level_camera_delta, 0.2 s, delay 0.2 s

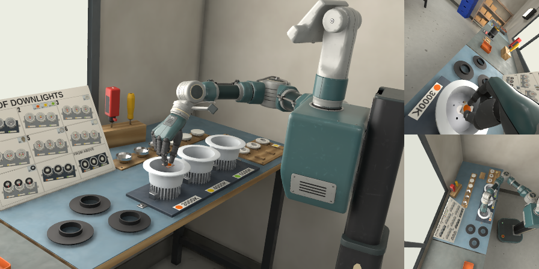R -51 553 1314, 1 100 0, -60 1 -80, 3, tips 15 34 125, 16 59 126, 6 45 67, -10 41 60, -21 41 53. Base. Camera 664, 3 33 94, 100 -9 0

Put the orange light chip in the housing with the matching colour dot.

R494531494500500501497t501506498i501494498m500500500r500500500l501500500 B500500500
